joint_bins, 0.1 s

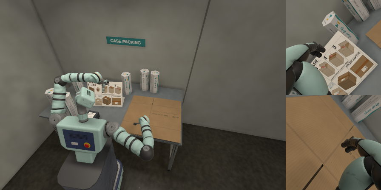R joints -67 65 71 144 93 -54 37, 302 -430 137, 0 1 -100, 100 0 0, 81, tips 13 -31 89, 18 110 90, 3 110 91. L joints 154 41 -85 94 136 -108 120, 455 -56 415, 0 0 -100, -100 0 0, 81, tips 13 31 89, 17 -110 90, 3 -110 91. Torso joints 124. Base. Camera -475 -528 1157, 76 10 -64, 13 -99 0

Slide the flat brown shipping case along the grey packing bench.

128 128 128 128 128 128 128 255 128 128 128 128 128 128 128 128 128 128 128 128 128 128 128 128 255 128 128 128 128 128 128 128 128 128 128 128 110 124
